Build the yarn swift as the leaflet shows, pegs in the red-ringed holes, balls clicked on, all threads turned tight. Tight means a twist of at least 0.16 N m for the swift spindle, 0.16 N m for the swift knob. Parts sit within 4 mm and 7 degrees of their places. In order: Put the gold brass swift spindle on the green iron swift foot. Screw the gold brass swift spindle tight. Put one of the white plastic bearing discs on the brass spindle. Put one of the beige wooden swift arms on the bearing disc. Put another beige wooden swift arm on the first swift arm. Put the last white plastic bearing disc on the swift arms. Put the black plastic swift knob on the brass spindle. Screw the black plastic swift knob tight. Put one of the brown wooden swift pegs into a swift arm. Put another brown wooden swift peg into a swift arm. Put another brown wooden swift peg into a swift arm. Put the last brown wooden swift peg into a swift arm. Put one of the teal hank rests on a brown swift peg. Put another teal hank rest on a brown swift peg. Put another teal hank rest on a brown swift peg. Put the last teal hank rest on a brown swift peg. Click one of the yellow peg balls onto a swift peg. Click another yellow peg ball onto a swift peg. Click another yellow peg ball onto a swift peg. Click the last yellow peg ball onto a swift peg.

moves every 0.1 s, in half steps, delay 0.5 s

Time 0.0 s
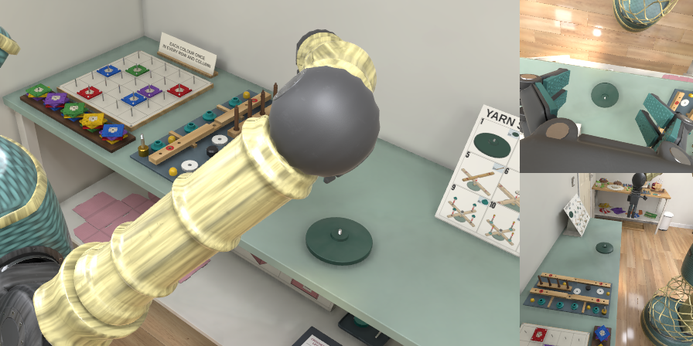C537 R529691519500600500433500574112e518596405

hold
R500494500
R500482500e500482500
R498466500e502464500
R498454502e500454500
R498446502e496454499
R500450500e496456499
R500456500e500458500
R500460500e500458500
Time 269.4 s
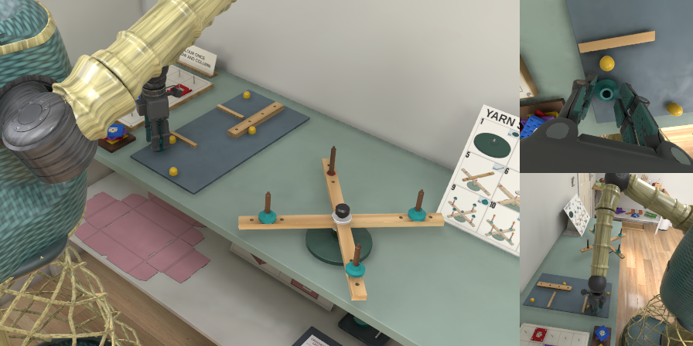C537 R435767649500600500541500409040e491620592

hold
hold
R506482499500502500500e510492485
R515462494500506500500e518478470
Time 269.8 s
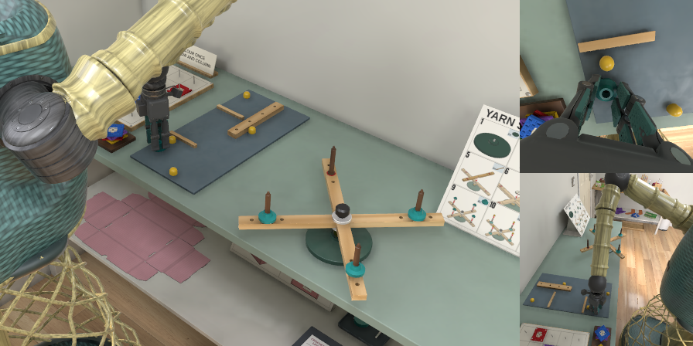C537 R435767648500600500542500409020e491620592

R535446485500510500500
R554438475500512500500
R571442468500514502500
R586452464500518500500e552466417
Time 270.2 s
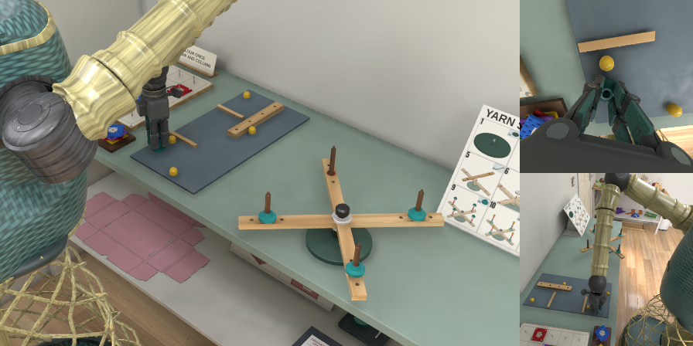C537 R436766648500600500541500409019e492619591

R593460461498518500500
R597464459498518500500
R593468459500518500500e542480415
R593468459500518498500e539482415
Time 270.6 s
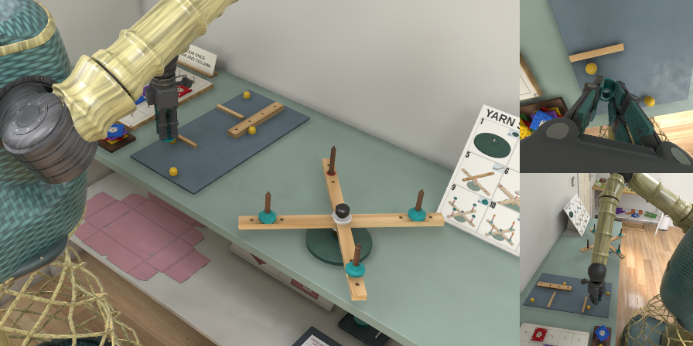C537 R444755644500600500535500406019e497612582

R597470459498518498500e535484414
R595470459498518500500e532488416
R594468461500518500500e528488415
R594468461500518500500e524490417
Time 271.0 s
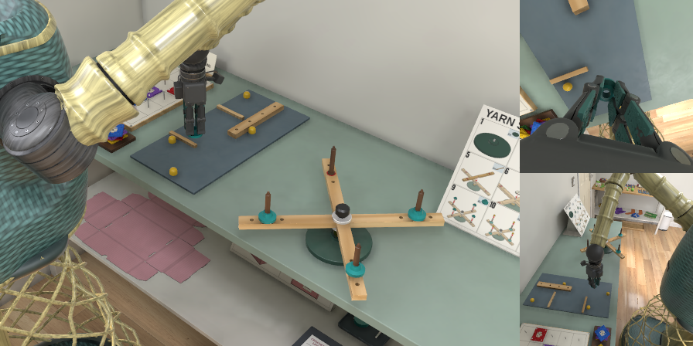C537 R465746635500600500521500402019e507605563

R595470459498518500500e522494418
R595470459498518498500e519496422
R597468459498518498500
R597468459500518498500
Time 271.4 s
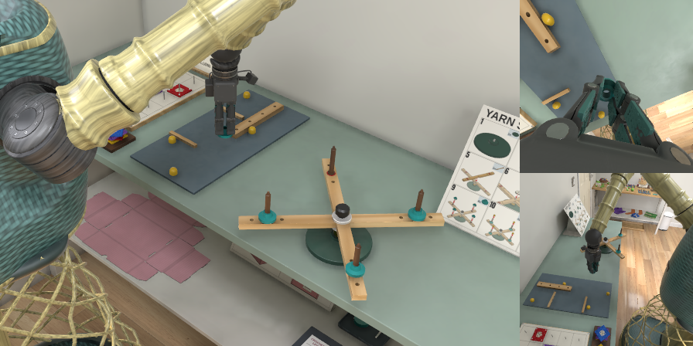C537 R486739626500600500508500400019e516602544

R595468459500518498500
R595470459498518500500e510504433
R593474461498518500500e511510439
R590480464500516498500e507510449
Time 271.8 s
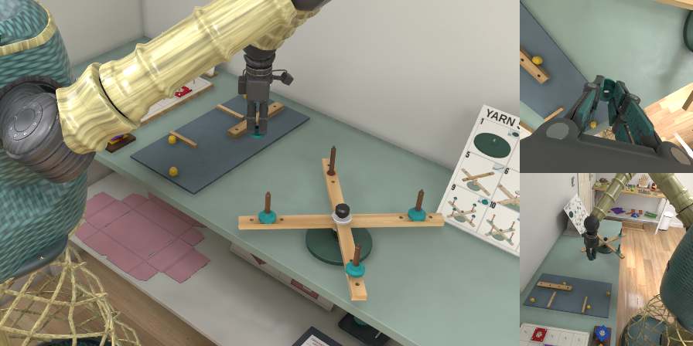C537 R509732615500600500492500400019e522601521

R575490470500514498500e507510463
R558498476498510500500
R539506483498506500500
R522508491500504498500
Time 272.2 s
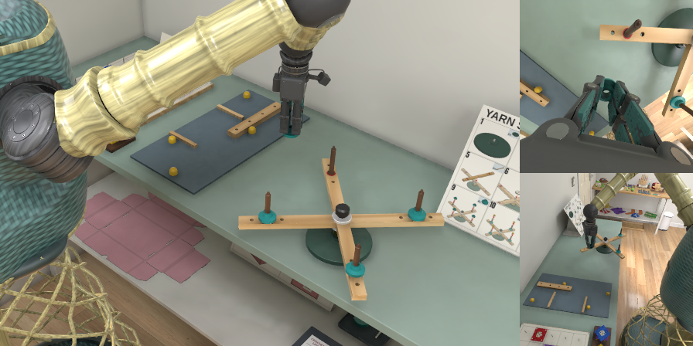C537 R530725606499600500479500402019e524602505

R509506495
R500500500
hold
hold
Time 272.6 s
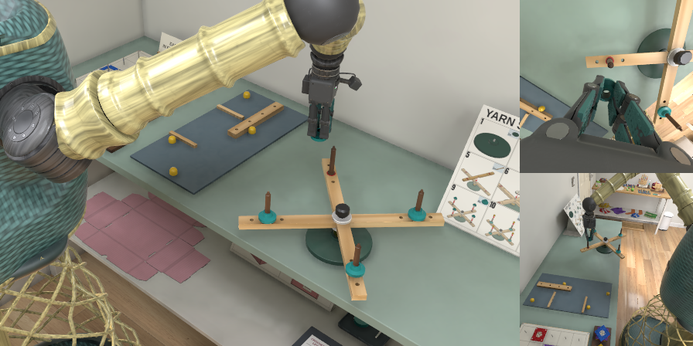C537 R543724600499600500471500404019e525604500

hold
R510500499
R520502499
R524506499
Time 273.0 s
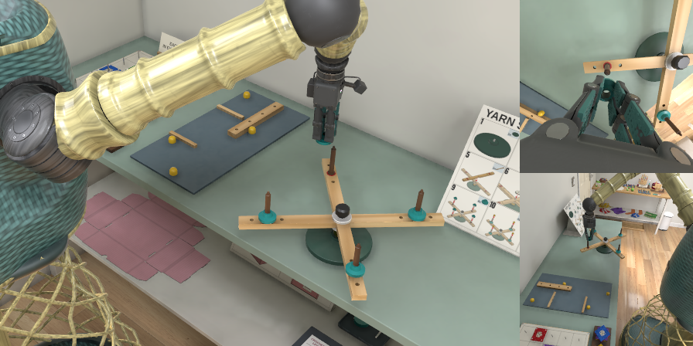C537 R545725599500600500470500405019e525604499

R522508499
R516510498
R510512499
R506514501
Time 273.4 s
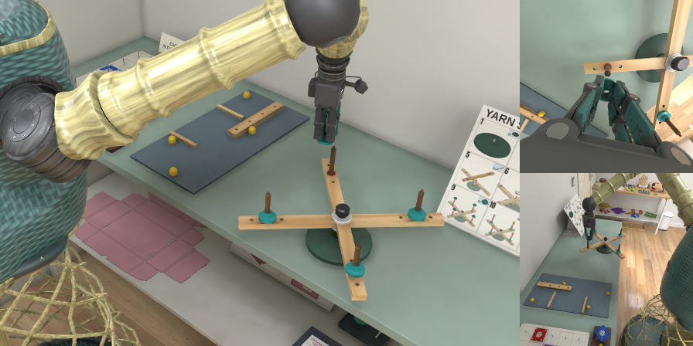C537 R547725599500600500470500405019e526605499

R502514500
R498514500
R498514500
R498514500
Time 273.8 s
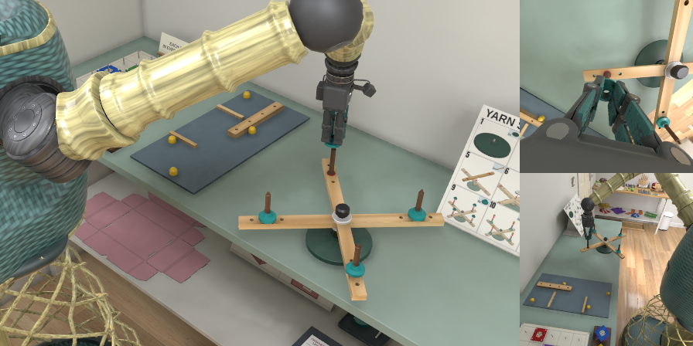C537 R551727598500600500470500405019e527607499

R500514500
R500518500e508516503
R498518502e508514503
R498512500
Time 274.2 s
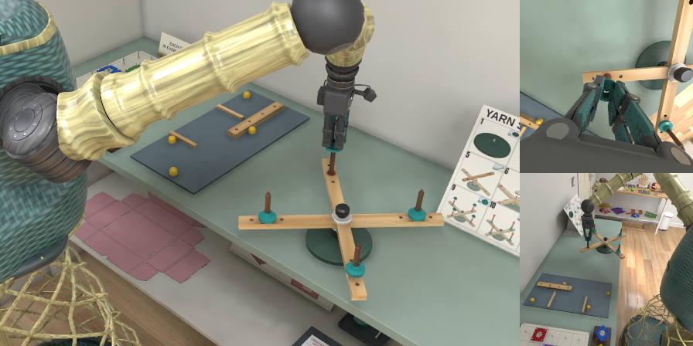C537 R551731598500600500470500405019e528608500

hold
hold
hold
R500518502
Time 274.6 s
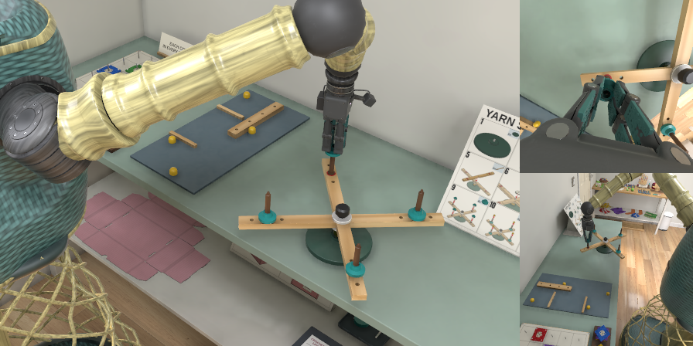C537 R551735598500600500470500405019e529611501

R500538502
R500548500
R500548500
R498540500
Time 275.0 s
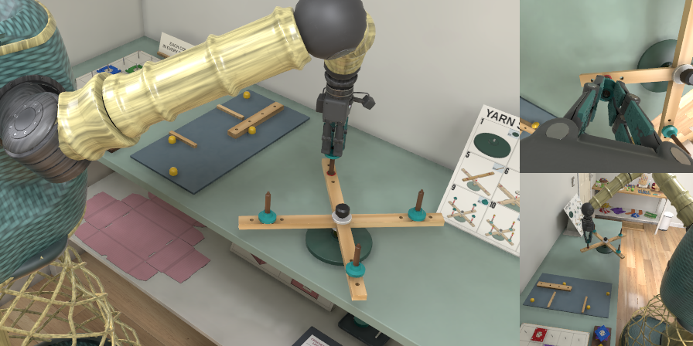C537 R551735598500600500470500405019e529611501

R498528500
R498514500
R500504500
hold
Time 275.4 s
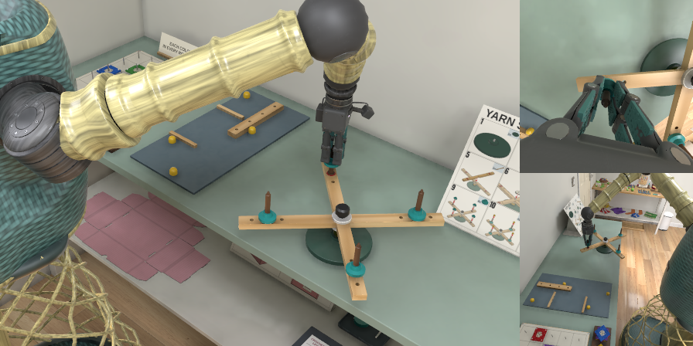C537 R551745599500600500470500405019e531615505

hold
R498500500500500500519
hold
hold
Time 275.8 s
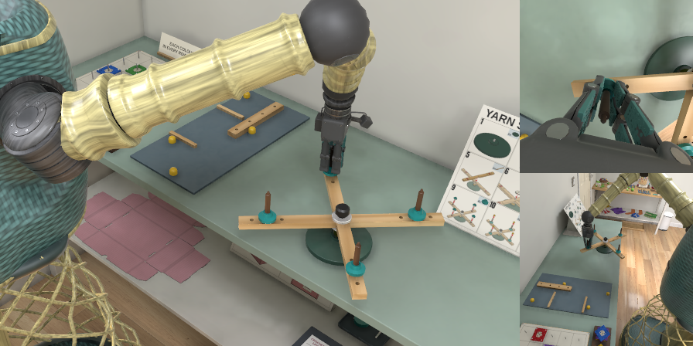C537 R551749598500600500470500405019e531616507

hold
hold
hold
R500478500e498496488
R498456502e493484481
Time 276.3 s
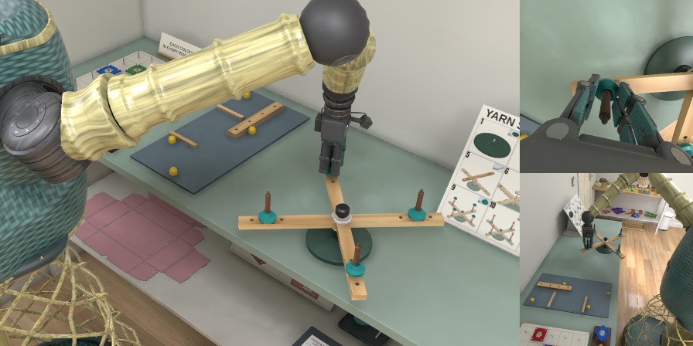C537 R551749598500600500470500405038e531616507

R494428501500502500500e485468476
R483412504500504500500e479456477
R464414509500506500500e476450484
R442432510498510500500e474450496
R421460515498510500500
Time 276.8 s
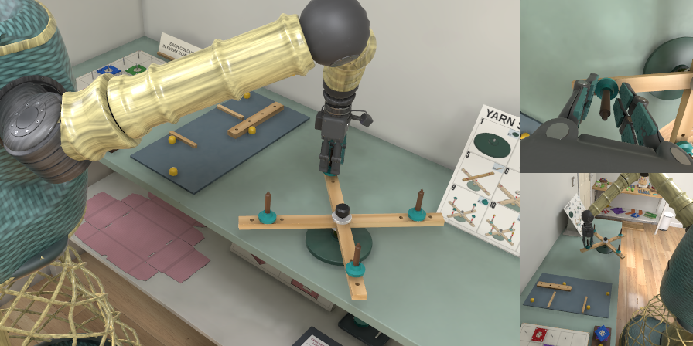C537 R551746598500600500470500405038e531616506

R404486519500510502500
R398508520500510502500
R396524517500510502500e483478550
R396534517500510502500e484484558
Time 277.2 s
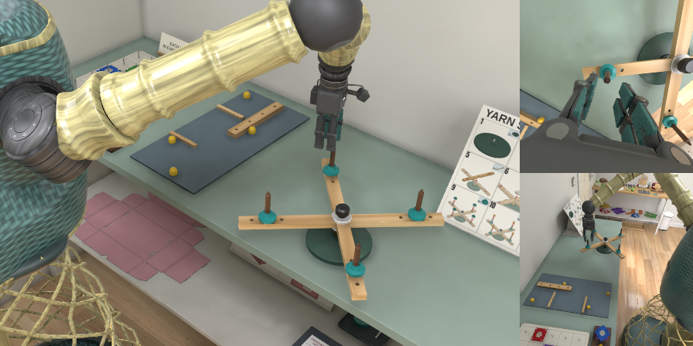C537 R544727600501600500465501406038e525604501

R398538518500512500500e482486566
R400538518500512500500
R400538518500510502500
R400538518500510502500
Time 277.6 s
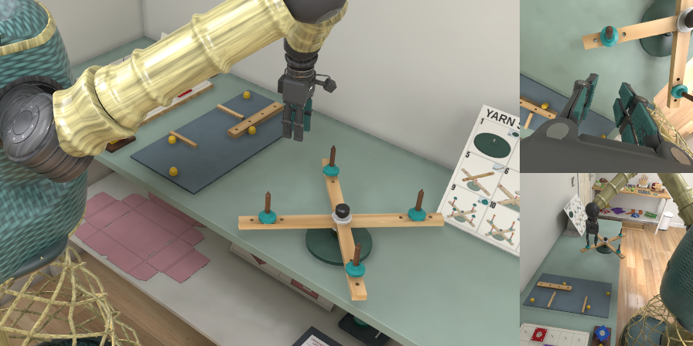C537 R525727604500600500459500409038e521598506

R400538518500510500500e467492586
R400536518500510500500e463494590
R398538518500510502500
R398540518500510502500
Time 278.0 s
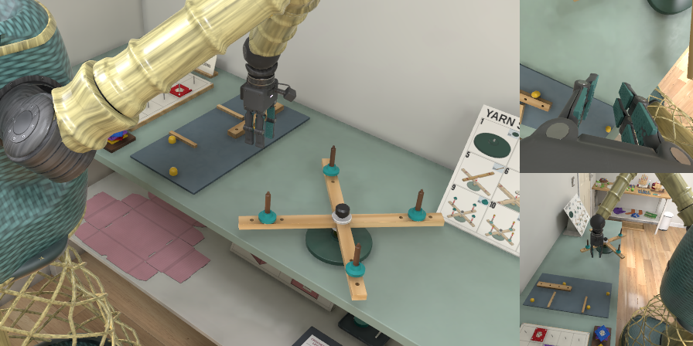C537 R503735608501600500451500413038e517594521

R400540518502510500500
R407540517502510500500e435502598
R413540514500510502500e439512590
R430540512500508502500e444514581
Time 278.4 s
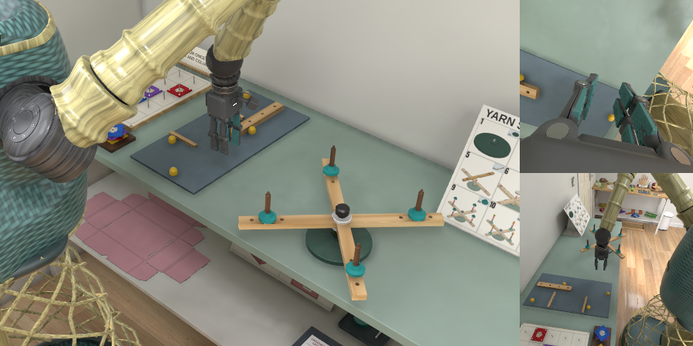C537 R479745613500600499444500417038e507591546

R444538510500506500500e450516570
R465530507500504500500
R482520501
R494510499
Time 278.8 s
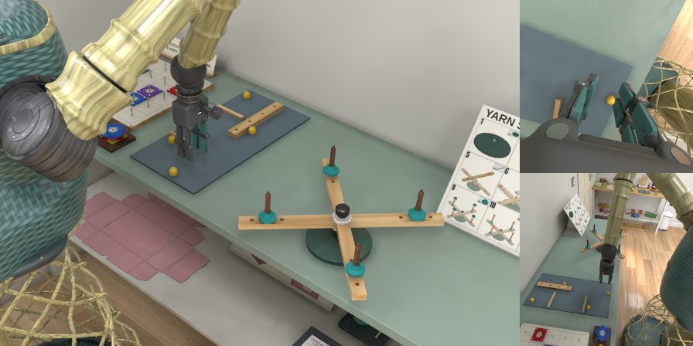C537 R458754617500600500438500422038e492592569

hold
hold
R498518500
R496538499
